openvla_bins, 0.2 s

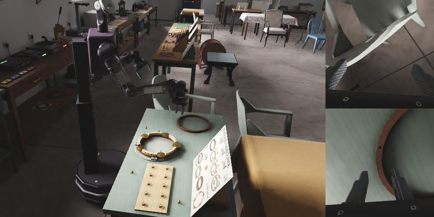R 123 28 1954, -4 89 45, 90 23 -38, 38. L -155 -316 2344, 39 70 60, -70 65 -30, 110. Base. Camera 973, 3 -89 -45

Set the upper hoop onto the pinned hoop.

128 134 134 128 128 128 89 128 128 128 128 128 128 255 128 128 128
